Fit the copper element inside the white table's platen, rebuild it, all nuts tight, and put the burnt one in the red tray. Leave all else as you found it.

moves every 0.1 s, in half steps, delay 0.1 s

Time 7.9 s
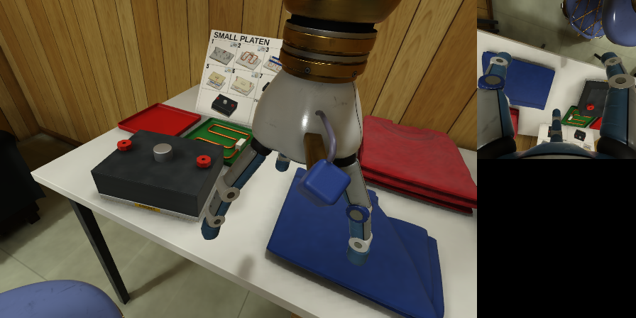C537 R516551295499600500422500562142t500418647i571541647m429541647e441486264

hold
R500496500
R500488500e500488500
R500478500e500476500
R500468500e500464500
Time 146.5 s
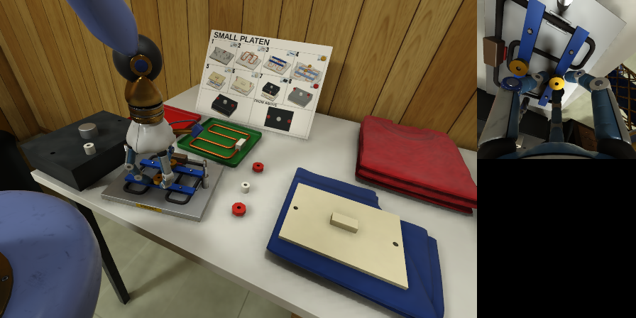C537 R463593352500600500469500405028t500479647i519511647m481512646e427460328

Rt500505500i495497500m504498500
Rt500501500i500500499m504498501
Rt500500499i500500499m501499500
Rt500507497i491494496m506496497
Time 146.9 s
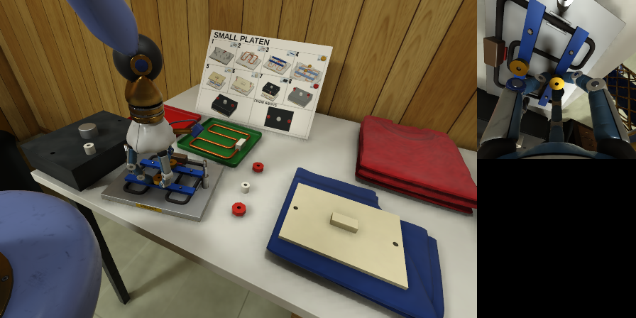C537 R463592352500600500469500405023t500481647i517511647m484510647e427460327

Rt500513494i483490492m512492492
Rm512492493
R500500500500474500500
R500498500500428500500i486490493
R500498500500396500500i487490493
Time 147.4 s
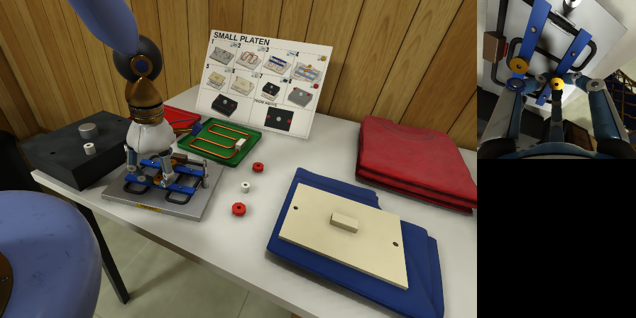C537 R463593351500600500483500401019t500482646i515510647m485509646e428460327

R500498500500386500500t500513494i485488491m514492492
R501498502500384500500t500515493i484487490m516491491
R501498502500384500500t500516492i482486488m518490489
R501498502500384500500
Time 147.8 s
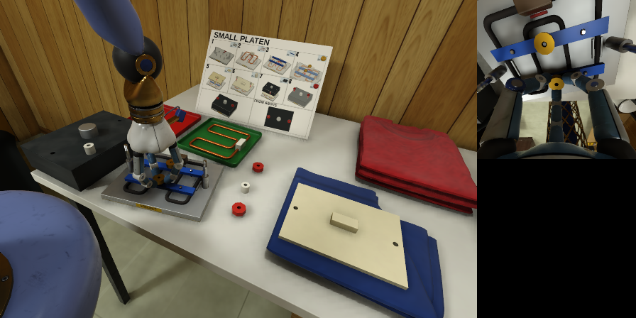C537 R463593351500600499563499422019t500483646i515510647m485509646e435458325

R501498502500384500500
R499498503500384500500
R499498503500384500500
R501498502500384500500
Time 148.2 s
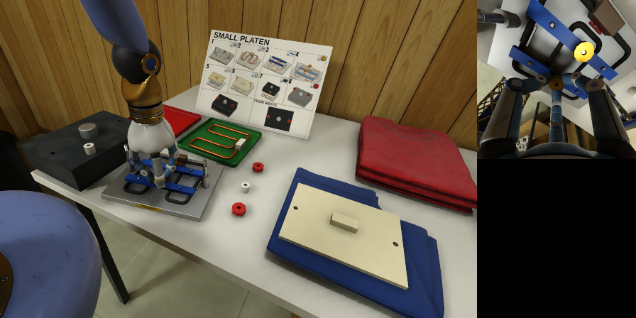C537 R463593352501600499600499498019t500483646i515510646m485509646e443456323

R501496502500384500500
R499496503500384500500i483486489
R498498501500386500500
R498498501500386500500
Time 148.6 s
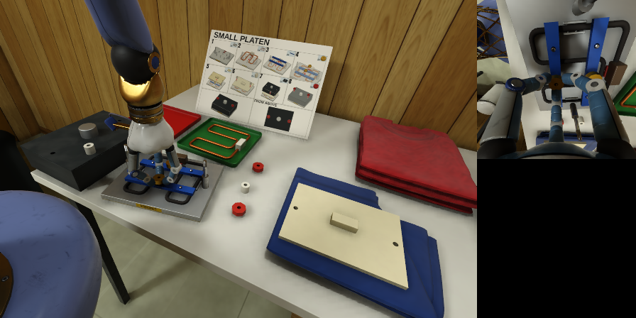C537 R463593352501600500566500575019t500483646i514510646m485509646e450455320

R500496500500384500500
R500496500500384500500i484485490
R500498500500384500500
R498498501499384498500
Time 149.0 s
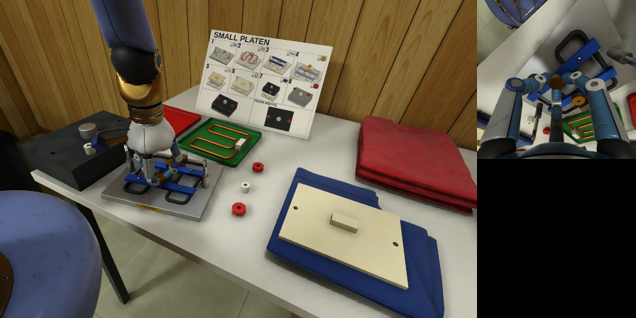C537 R462593352500600501475499597019t500482646i515509647m486509646e459456317

R498496501499384498500
R500496500500384500500
R500498500500386500500
R500498500499386498500
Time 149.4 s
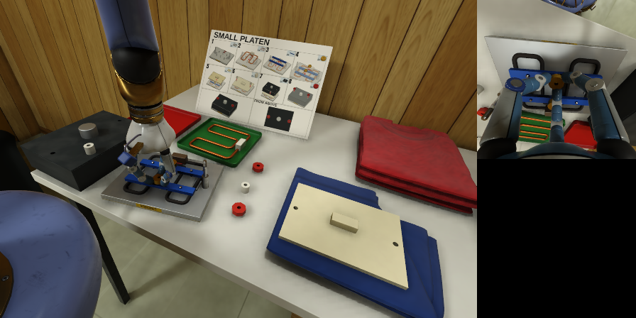C537 R462592352500600501415499553019t500482647i516509647m486509646e464456315

R500498500499384498500
R502498499500384500500i482487488m515489489
R502498499500384500500
R502498499500384500500
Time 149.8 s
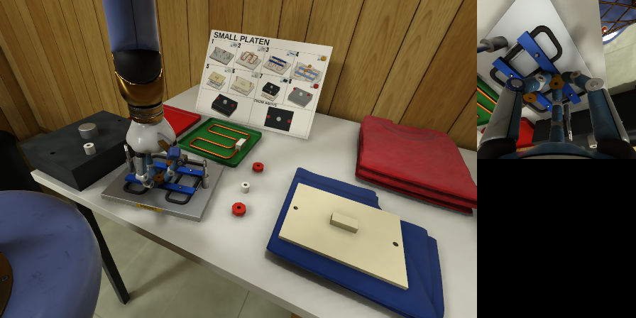C537 R462592352500600500405500470019t500482646i516508647m487509645e472459312

R502498499500386500500i481487488m514488491
R502498499499386498500
R500500500499384498500
R501500502500384500500e543526482
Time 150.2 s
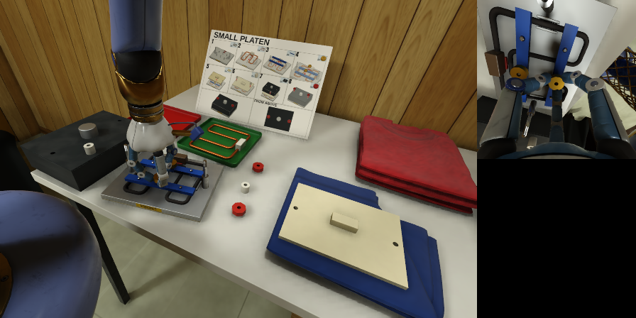C537 R462592352500600500461500408019t500482646i516509647m486509645e481462308

R503498501500384500500
R503494501500410500500
R500492500500456500500
R500492500
